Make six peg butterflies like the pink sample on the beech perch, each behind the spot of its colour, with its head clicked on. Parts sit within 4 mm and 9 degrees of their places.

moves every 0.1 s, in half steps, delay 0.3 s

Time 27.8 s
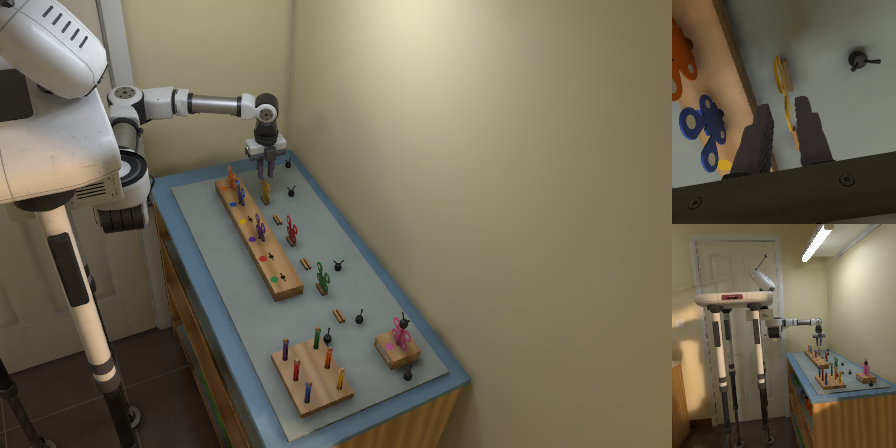C541 R472757586500600500589500546020e383696571

R500556502e500530502
R500554502e500526502
R500544500e500524502
R500526500
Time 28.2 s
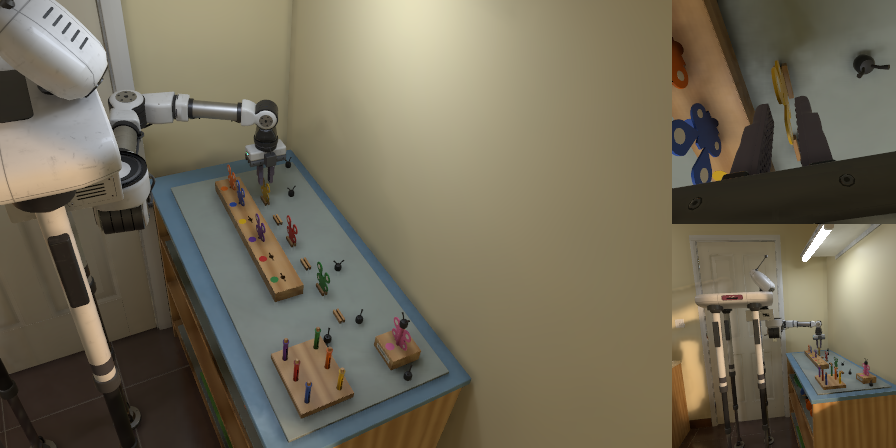C541 R472765586500600500589500546020e383701572

hold
hold
R500498500502500500480
hold
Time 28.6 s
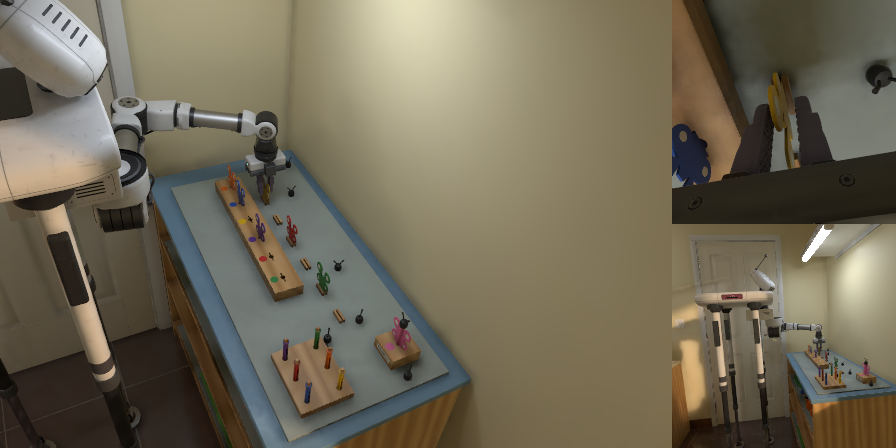C541 R472771586500600500589500546020e383704572

hold
hold
hold
hold
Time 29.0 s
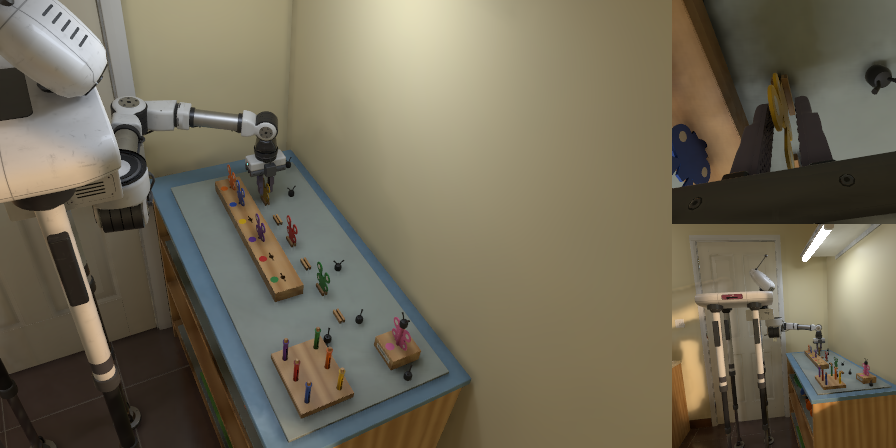C541 R472771586500600500589500546006e383704572

R500498500
R500484500
R500462498
R498438489
R495420475
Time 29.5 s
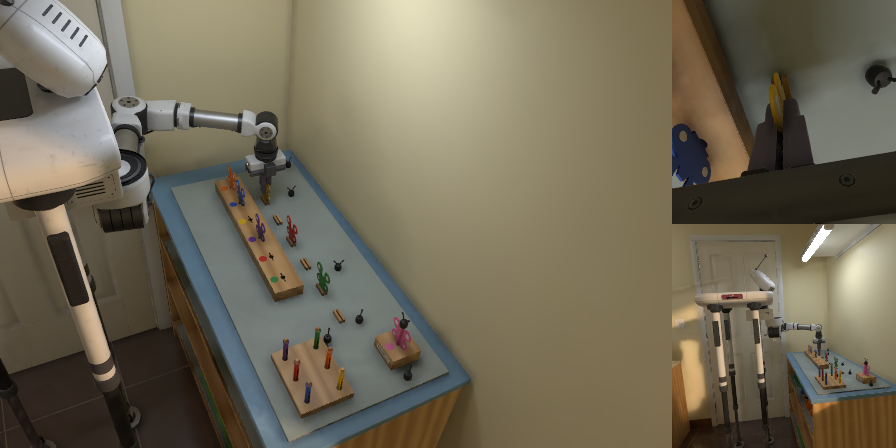C541 R472770586500600500589500546002e383703572

R487420449498500500500
R482426423
R479436408
R478446402
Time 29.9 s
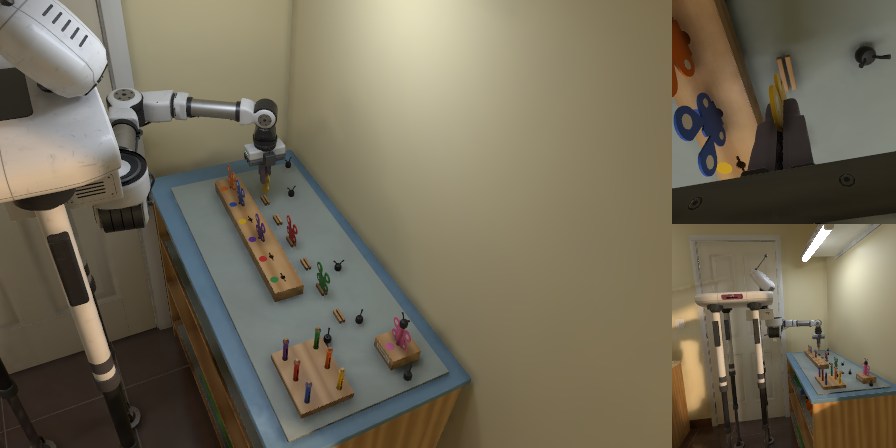C541 R470755581501600500589499546002e381696571

R478468400500502500500
R479498406
R485540438
R495572475498500502500
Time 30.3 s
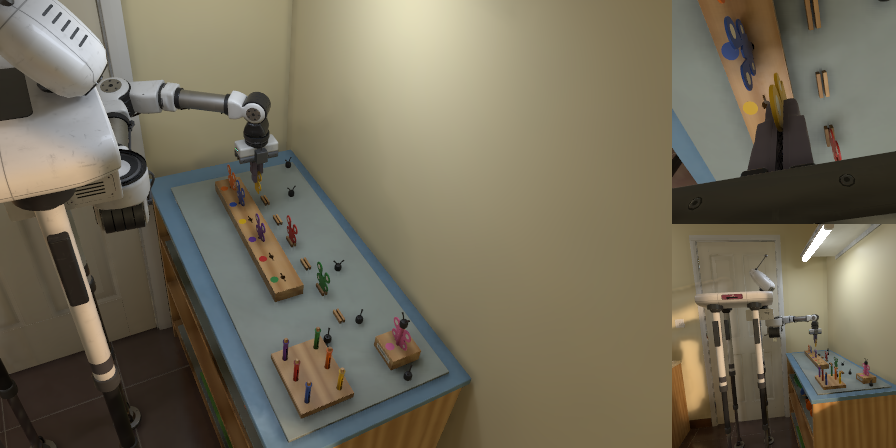C541 R466744562501600501589499546002e376689568

R499574496
R500556500
R500528500
hold
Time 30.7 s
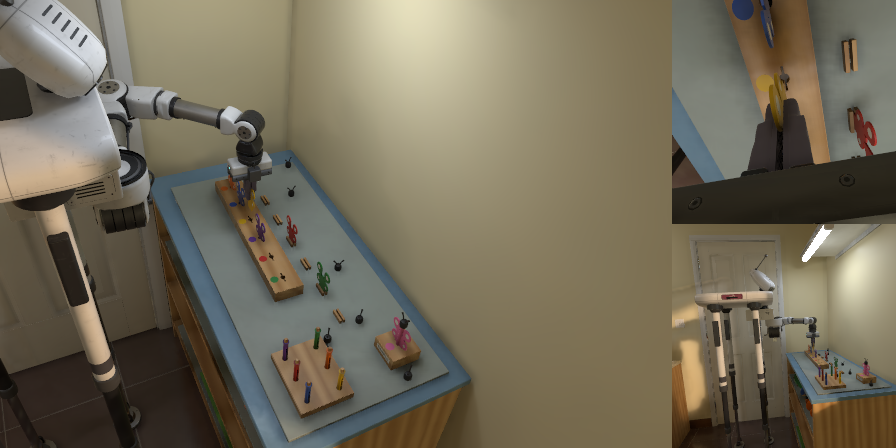C541 R464755554500600500589500545002e375693569

hold
hold
R498506500
R498514500
R498518500
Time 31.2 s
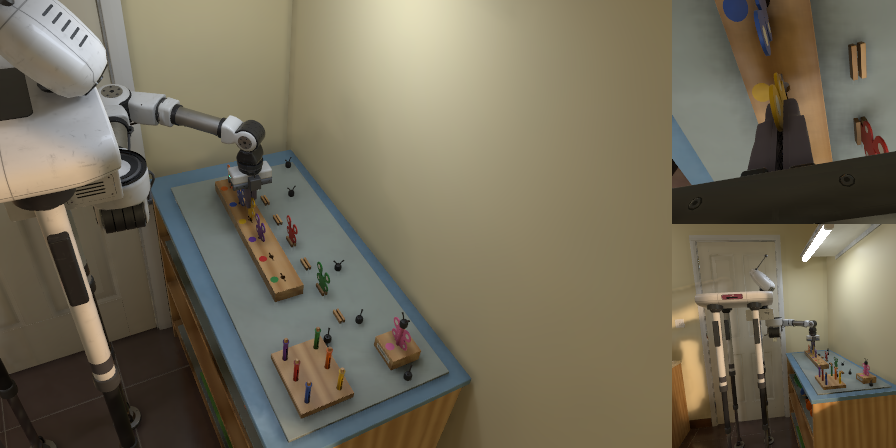C541 R464759554500600500589500545002e376695569

R500518502
R500520502
R500524500
R500518498
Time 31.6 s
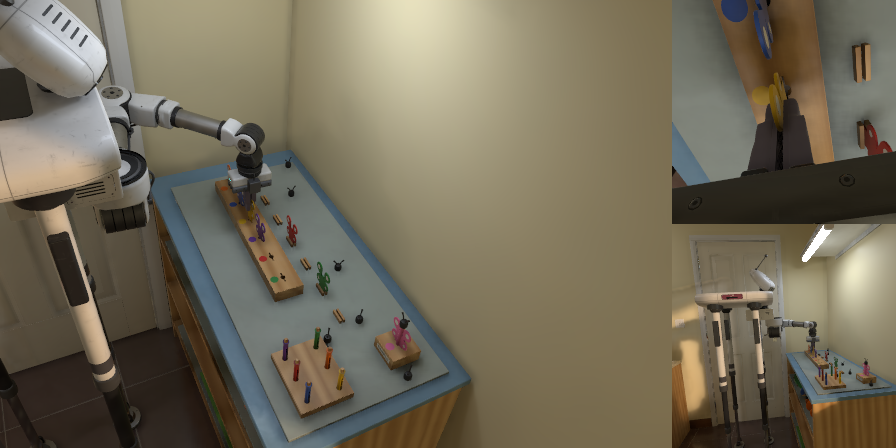C541 R464762554500600500589500545002e375696569

hold
hold
R500500500500500500518
hold
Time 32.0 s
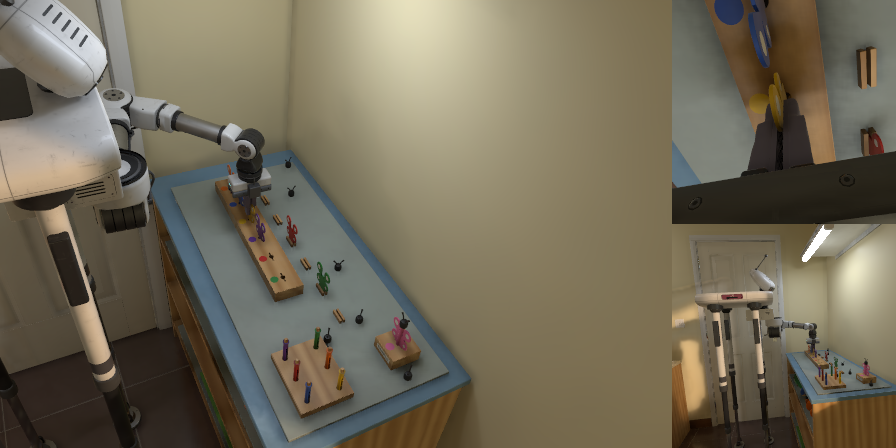C541 R464765554500600500589499545002e376698569

hold
hold
hold
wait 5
R500498500
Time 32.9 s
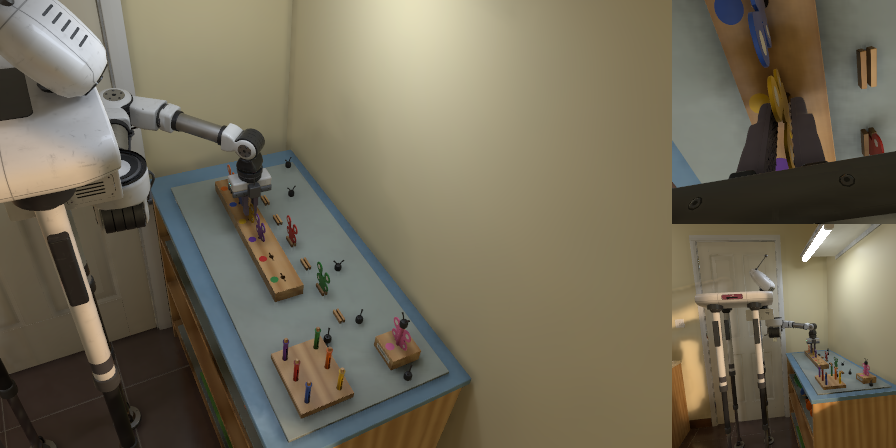C541 R464765554500600500589500545020e376698569

R500484500
R500466500
R502442498
R513428494
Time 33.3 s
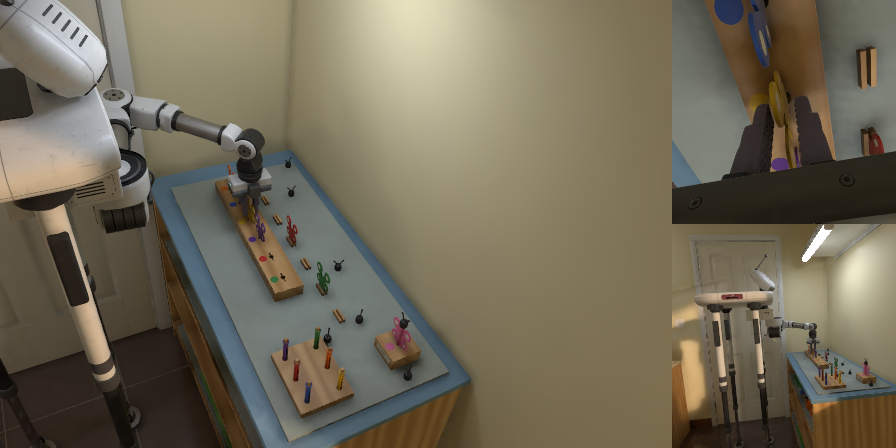C541 R464765554500600500589500545020e376697569

R544440482
R577464470
R599488462500498500500
R603504463
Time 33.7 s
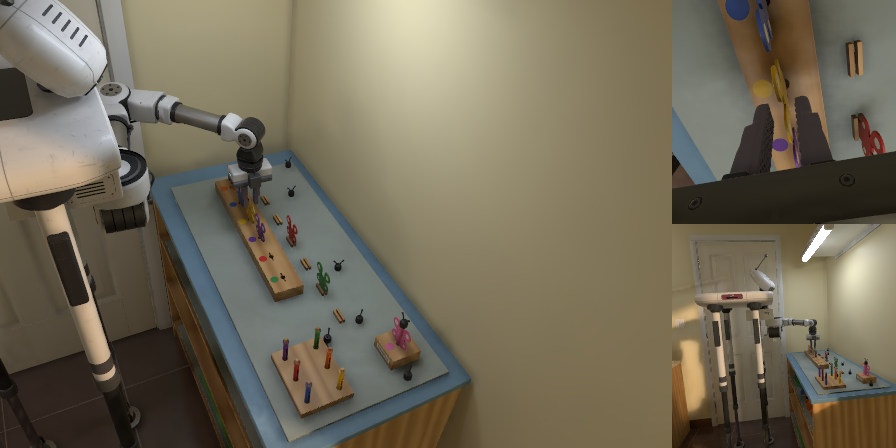C541 R466753553500600500589499545020e379691569

R592516465
R579520470
R553528479
R527530489498500498500
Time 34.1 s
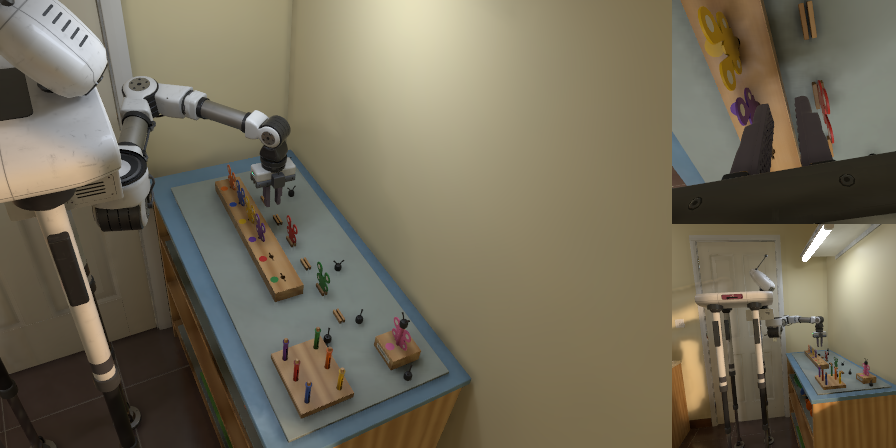C541 R485751546500600500589500546020e402689572

R509522498
hold
hold
hold
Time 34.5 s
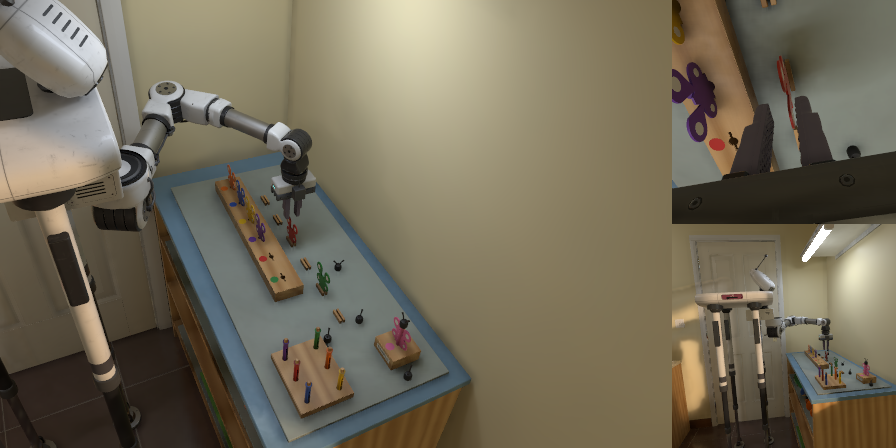C541 R494757542500600500589500546020e410692573

R500512500
R500528500
R500546500e504530503
R500554502
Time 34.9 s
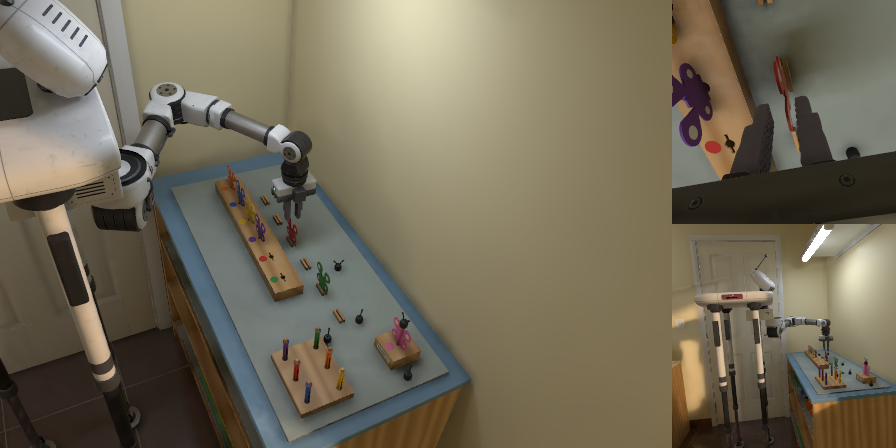C541 R495758542501600500589499546020e410692573

R500554502
R500542500
R500524500
R500508500
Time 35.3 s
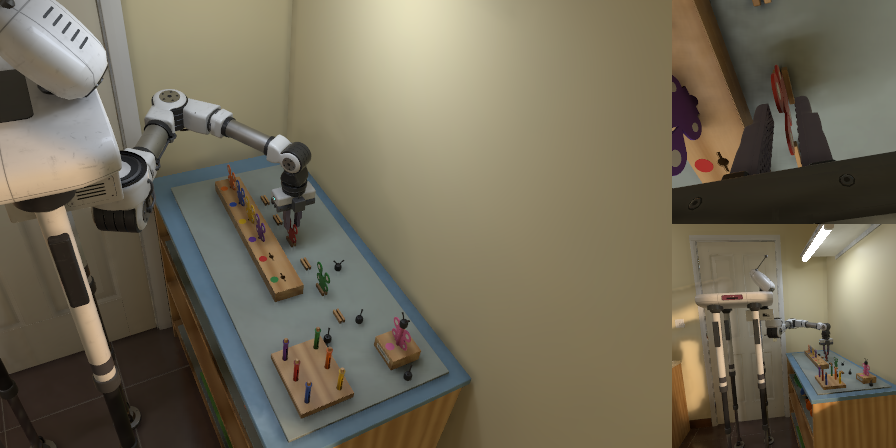C541 R495768542501600499589500546020e410698573

hold
R500500500500498500480
hold
hold
hold
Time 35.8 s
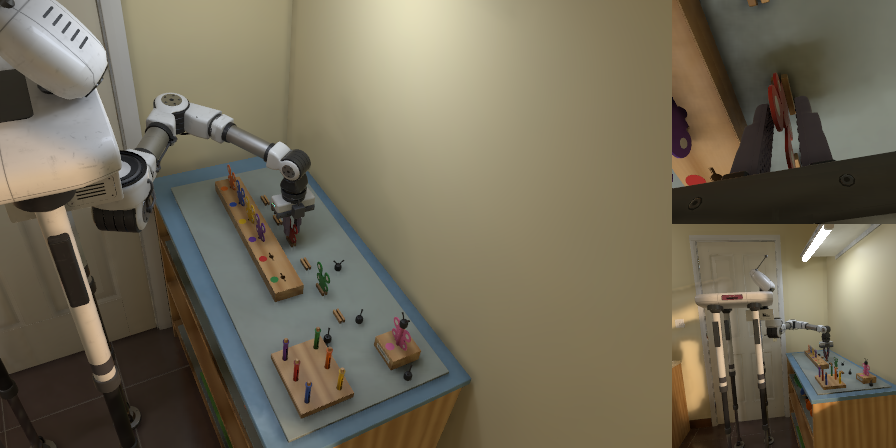C541 R495771542501600499589499546020e411700573

hold
hold
R500498500
R500486500
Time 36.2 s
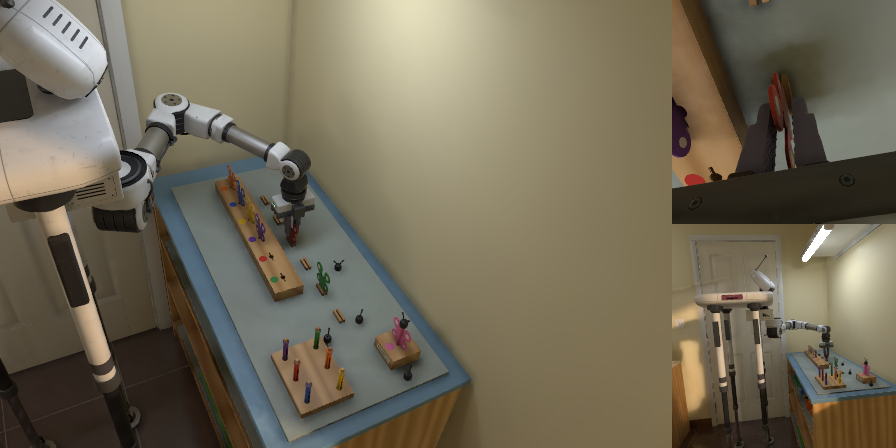C541 R495771542501600499588500547003e411700573

R498468498
R492448486
R487436471500502500500
R478430453
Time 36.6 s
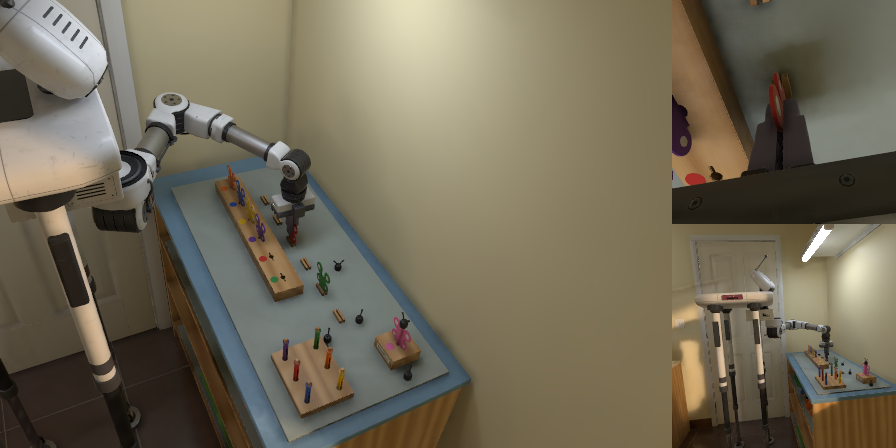C541 R495769542501600499589500547002e410698573

R471428438
R467428429
R465436428
R464466430
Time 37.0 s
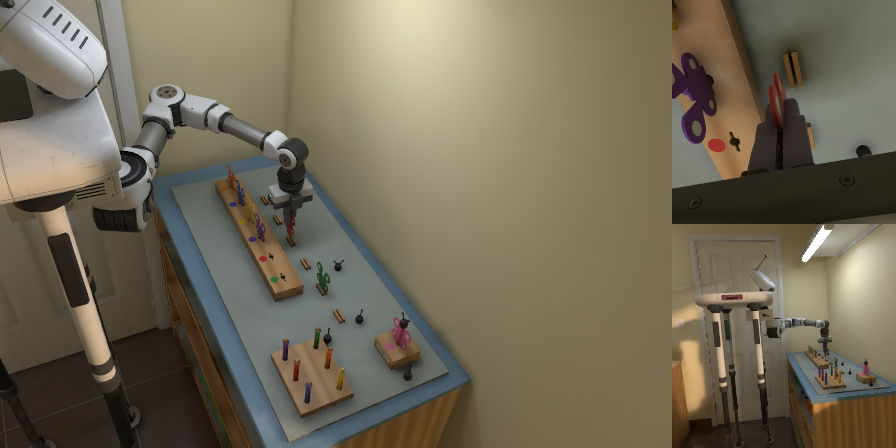C541 R491756535501600500589499546002e409690572

R469502437500502502500
R481540460
R495564485
R500564500
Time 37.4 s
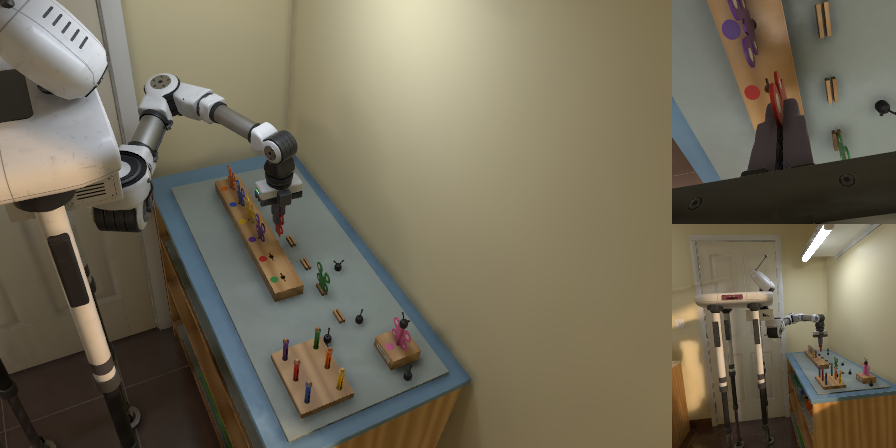C541 R484746521501600500589499546002e409685571

R500546502
R500524500
hold
hold
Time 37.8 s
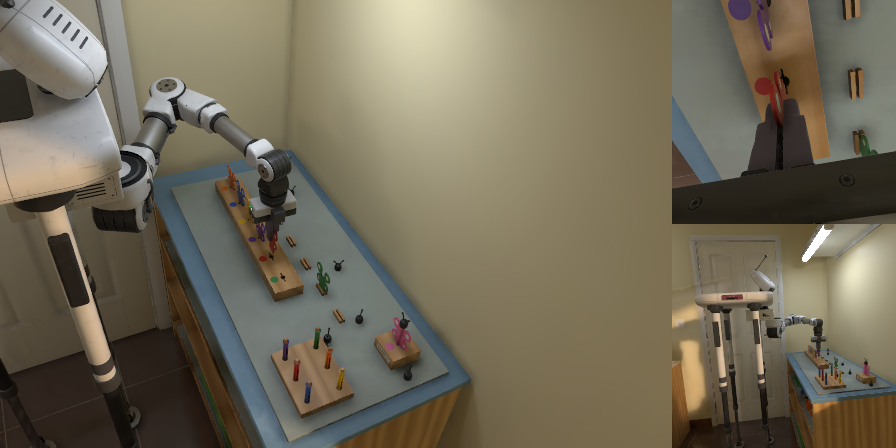C541 R483757518500600500589500545002e411690572

hold
R498506502
R498512502
R500516500
